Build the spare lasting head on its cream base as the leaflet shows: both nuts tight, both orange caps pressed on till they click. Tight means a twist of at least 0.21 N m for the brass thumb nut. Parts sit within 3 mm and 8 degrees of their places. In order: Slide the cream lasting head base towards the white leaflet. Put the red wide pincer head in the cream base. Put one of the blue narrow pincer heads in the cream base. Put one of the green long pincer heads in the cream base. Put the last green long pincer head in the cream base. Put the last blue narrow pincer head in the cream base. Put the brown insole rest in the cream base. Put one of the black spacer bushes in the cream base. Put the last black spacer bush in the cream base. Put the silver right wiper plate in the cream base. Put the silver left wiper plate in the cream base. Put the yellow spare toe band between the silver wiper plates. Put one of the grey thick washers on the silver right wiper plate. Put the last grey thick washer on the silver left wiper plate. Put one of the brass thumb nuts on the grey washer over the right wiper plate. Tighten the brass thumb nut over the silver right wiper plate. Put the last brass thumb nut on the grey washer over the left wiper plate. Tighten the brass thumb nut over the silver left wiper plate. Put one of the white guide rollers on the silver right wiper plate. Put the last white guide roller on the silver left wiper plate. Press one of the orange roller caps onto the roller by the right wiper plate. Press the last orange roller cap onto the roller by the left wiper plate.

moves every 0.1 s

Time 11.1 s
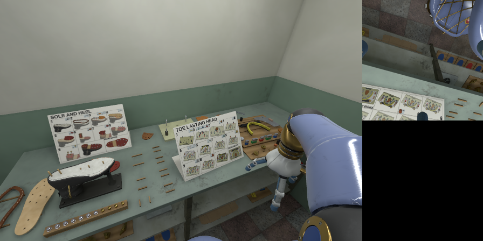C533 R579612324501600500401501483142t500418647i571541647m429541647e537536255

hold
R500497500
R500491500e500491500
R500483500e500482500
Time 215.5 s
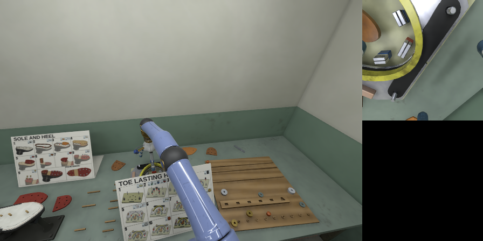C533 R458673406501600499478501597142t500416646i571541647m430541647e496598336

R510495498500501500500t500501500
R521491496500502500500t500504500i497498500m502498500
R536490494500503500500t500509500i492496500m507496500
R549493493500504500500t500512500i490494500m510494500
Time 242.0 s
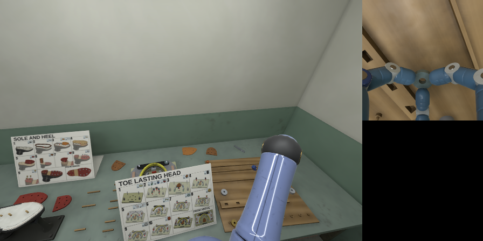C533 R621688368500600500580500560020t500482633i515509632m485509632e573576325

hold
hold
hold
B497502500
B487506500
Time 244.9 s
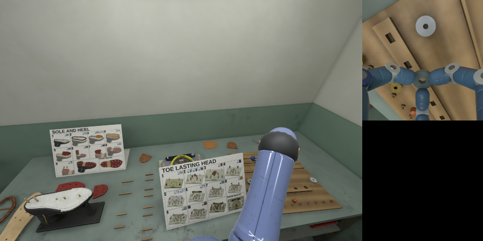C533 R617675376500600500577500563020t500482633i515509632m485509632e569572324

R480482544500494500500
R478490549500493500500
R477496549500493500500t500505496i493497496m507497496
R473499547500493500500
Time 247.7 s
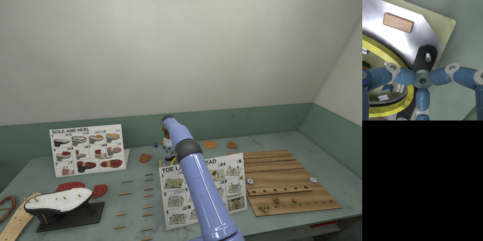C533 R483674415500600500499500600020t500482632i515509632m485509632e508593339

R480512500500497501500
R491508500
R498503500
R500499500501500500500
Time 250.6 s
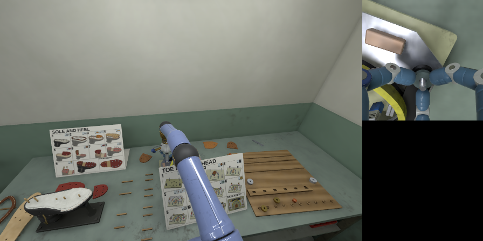C533 R481684415500600500497500600020t500482632i515509632m485509632e506599340

hold
Rt500502499i495498497m506498496
Rt500501500i499500500m501499500
Rt500499500i500501500m499500500
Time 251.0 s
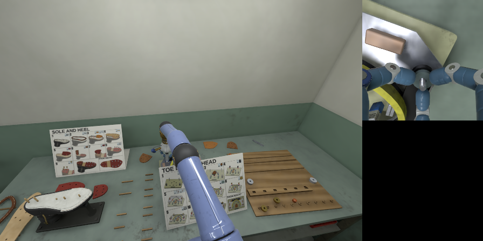C533 R481684415500600500497500600020t500482632i516509632m485509632e506599340

Rt500498500i501501500m498501500
Rt500497500i502501500
Rt500497500i503502500m497502500
Rt500496500i505502500m495503500
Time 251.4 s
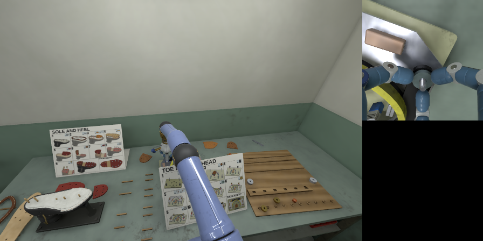C533 R481684415500600500497500600024t500479632i517510632m483510632e506599340

hold
hold
hold
R500497499
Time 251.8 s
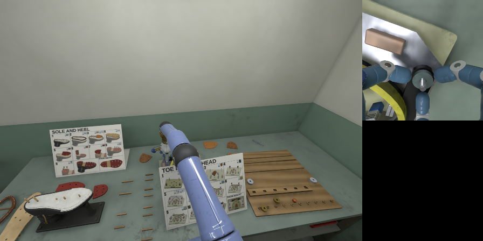C533 R481684415500600500497500600032t500476632i521512632m479512632e506599340

R500489499
R502479499
R507469497500498500500
R515462494500496500500t500496500i503502500m497502500
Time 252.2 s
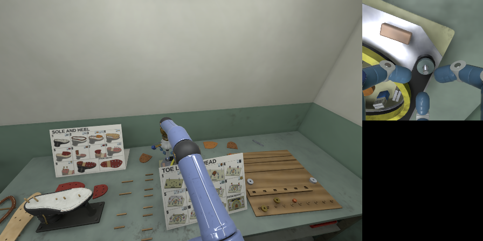C533 R482674414500600501495499600032t500476632i521512632m479512632e507594339

R526459489500494500500
R536462485499493500500
R542465482499491500500
R545468480499490499500
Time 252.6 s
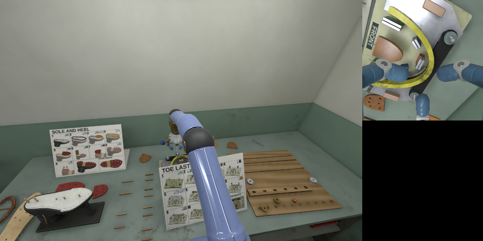C533 R497659408499600501484499599039t500472632i524514632m476514632e515575333

R545472480499490499500
R547474480499490500500
R548475480499489500500
R549475479499489499500
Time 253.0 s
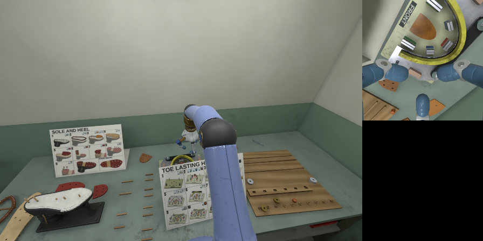C533 R514649400499600501471499596040t500472632i524514632m476514632e525561323

R547476480499490499500
R547476480499490500500
R548475480499489500500
R549475479499489500500
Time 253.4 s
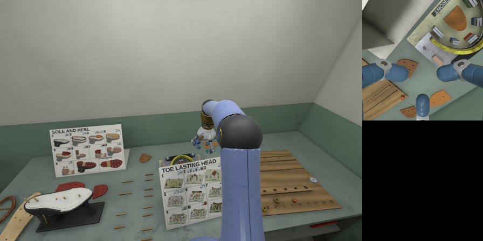C533 R536638391500600500455500589040t500472632i524514632m476514632e534552314

R548475479499489500500
R548476479500490500500
R548477480500490499500
R548479479499489499500
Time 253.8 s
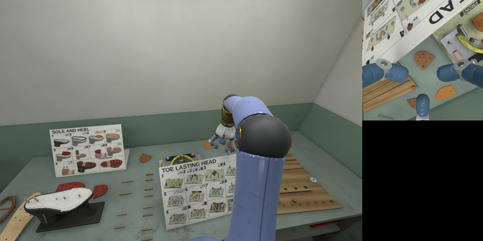C533 R556628382500600501442500582040t500472632i524514632m476514632e541547305

R548484477499489500500
R550490475500489500500
R549498473500489500500
R547506472499489499500
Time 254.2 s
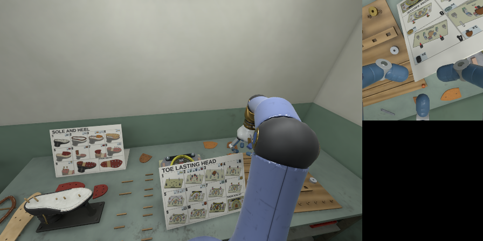C533 R574625373499600501431499573040t500472632i524514632m476514632e547544299

R544516471499489499500
R540524471500490499500
R535533471500491500500
R530539472500492500500
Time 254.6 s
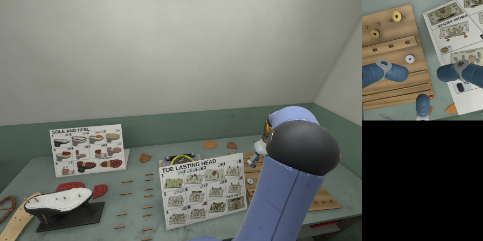C533 R591635361500600500421500562040t500472632i524514632m476514632e552544296

R524542475500493499500
R520543477500494499500
R518544479500495499500
R517543481500496499500
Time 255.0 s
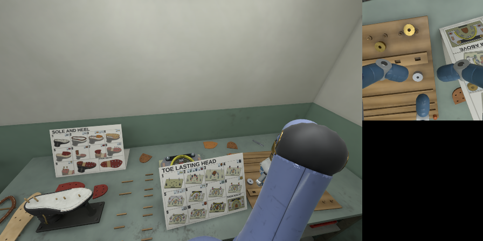C533 R601655350500600500415500553040t500472632i524514632m476514632e558546297

R515542483500496500500
R513541485500496500500
R511541488500497499500
R508540490500498499500
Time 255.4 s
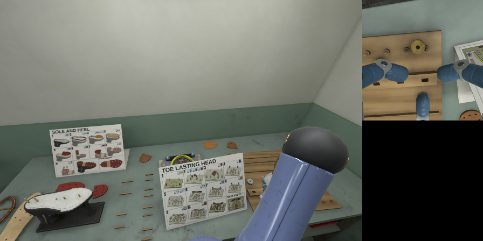C533 R607673344500600500413500549040t500472632i524514632m476514632e566552302

R505538492
R505535495501499499500
R502529497
R501522498
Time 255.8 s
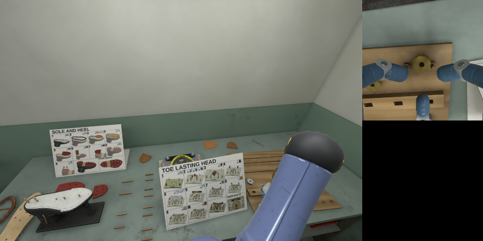C533 R608687342500600500412500548040t500472632i524514632m476514632e573558307

R500511499500500500500
R500503500
hold
hold
R501509500
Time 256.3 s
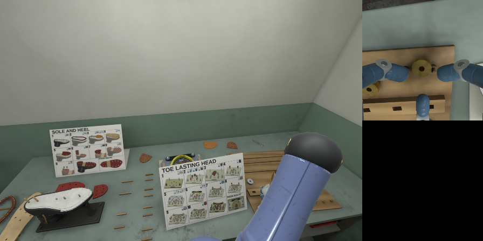C533 R608688342500600500412500548040t500472632i524514632m476514632e574560308

R501517499
R501520499
R500518500
R500511500
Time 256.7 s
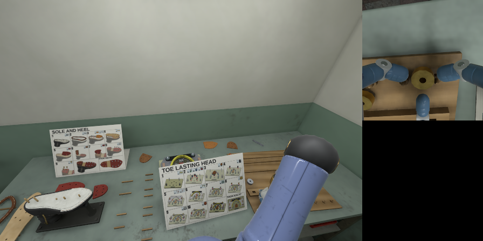C533 R609696342500600500412500548040t500472632i524514632m476514632e578565311

hold
hold
Rt500504500i498499500m502499500
Rt500510500i493496500m507496500
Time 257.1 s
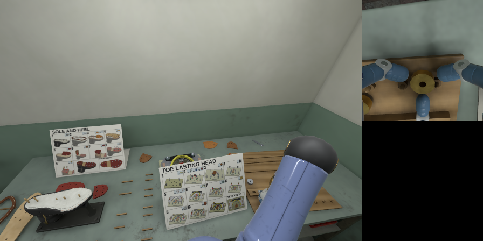C533 R608697342500600500412500548040t500472632i524514632m476514632e578565311

Rt500512500i490494500m510494500
Rt500501500i498499500m502498500
Rt500498499i499499498m501499498
Rt500500497i496498495m504498495
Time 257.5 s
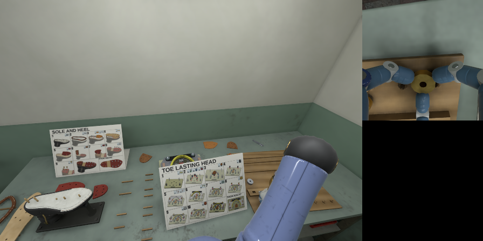C533 R609697342500600500412500548027t500480633i519511633m481511633e578565311

Rt500504497i493496495m507496495
hold
Rt500505498i493496497m507496497
hold
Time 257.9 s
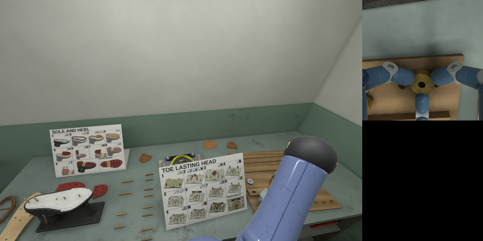C533 R609697342500600500412500548025t500480631i518510631m482510631e578565311

hold
hold
R500491500
R500480501
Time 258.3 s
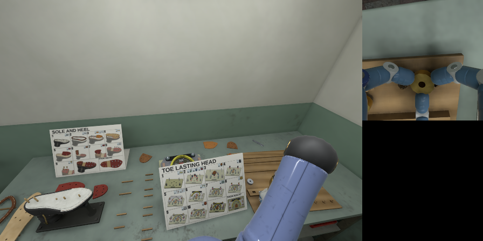C533 R608696342500600500412500548024t500480631i517510631m482510631e577564311

R500466504500499500500
R501458510500497500500
R503456521500494500500
R504459533500491501500
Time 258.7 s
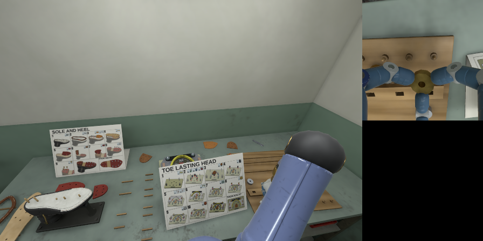C533 R609680347501600501410500544024t500480631i517510631m482510631e572557306

R505470544499488501500
R506481552500486500500
R505492555500485500500
R501497556500483500500
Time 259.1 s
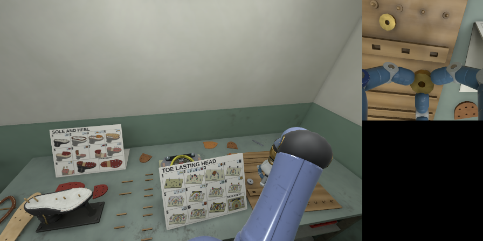C533 R611671367500600500403500526024t500480631i517510631m482510631e572562312

R492500555501481500500e500527529
R482501553501478500500
R471500547501476500500
R463500542501475500500
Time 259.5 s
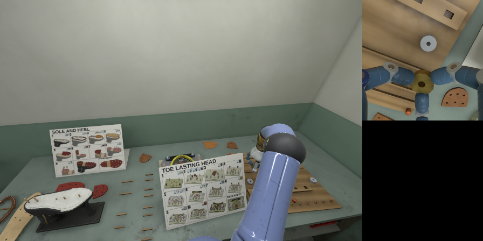C533 R606670386500600499400500500024t500480631i517509631m482510631e571573323

R456500535501475500500
R452500530501475500500m508497496
R449500526501476500500
R448500522501476500500
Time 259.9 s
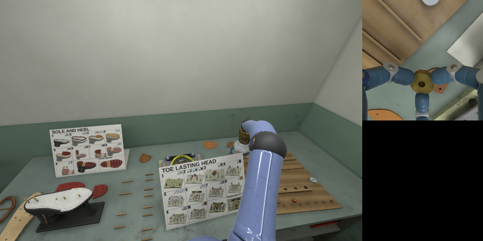C533 R588671400500600499406500465024t500480631i517509631m482510631e564576330

R446500520501476500500
R445499519501477500500
R447499518500478500500
R447500518500477501500
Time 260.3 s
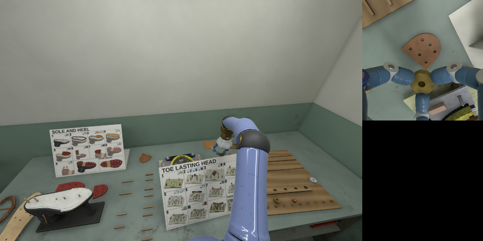C533 R563670409500600500426500433024t500480631i518509631m482510631e555578334

R447500518500477501500
R448501518501478500500
R449501518501478500500
R452503517501479500500
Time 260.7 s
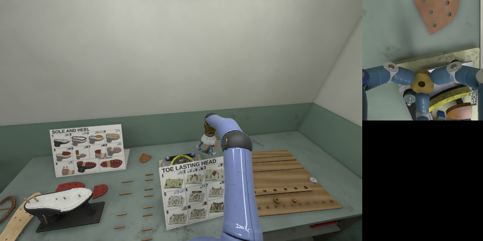C533 R544671416500600500448500415024t500480631i518509631m482510631e546584339

R455505515500480500500
R459508513500482500500
R469511511500487501500
R481513507501492501500
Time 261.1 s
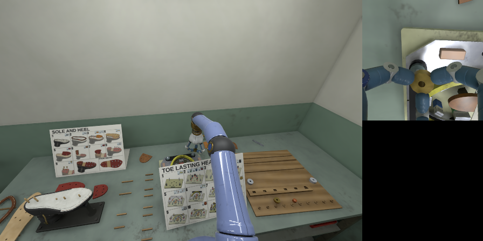C533 R525674423500600499475499403024t500480631i518509631m482510631e537594344

R491509503
hold
R500499500500500500500
hold
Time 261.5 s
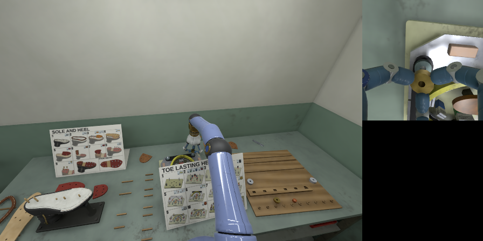C533 R522676423500600500478500402024t500480631i518509631m482510631e535596345

Rt500504498i492498496
hold
R500499500502500499500
R501500500504500499500
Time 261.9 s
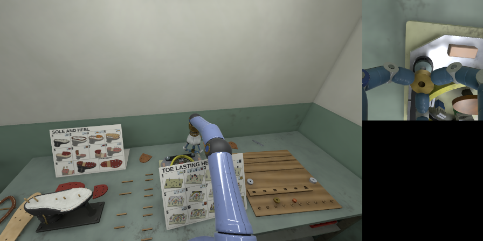C533 R522676423500600501478501402024t500480631i517510631m482510631e535596345

R501500499507500498500
R501499499508500498500
R501498498507500498500
R501499498505500498500
